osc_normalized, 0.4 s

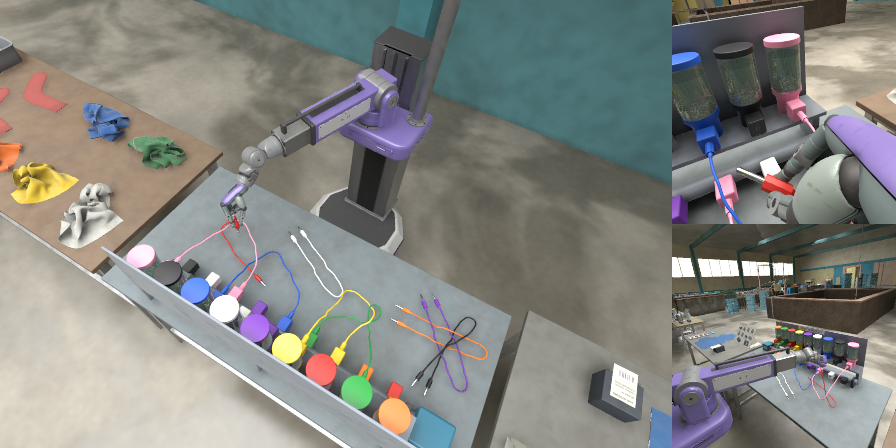R 775 -114 239, 39 55 -74, 78 -62 -5, 0, tips 14 41 122, 15 64 122, 7 33 70, -8 28 64, -17 31 57. Base. Camera 1230 507 1309, -50 -26 -83, -54 84 6

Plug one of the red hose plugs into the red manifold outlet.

[-0.140, 0.040, 0.655, 0.100, -0.140, -0.350, 1.00, 0.000, 0.013, -0.013, 0.003, -0.023, -0.016, 0.000, 0.000, 0.000, 0.000, 0.000, 0.000, 0.000, 0.000, 0.000, 0.000, 0.000, 0.000]
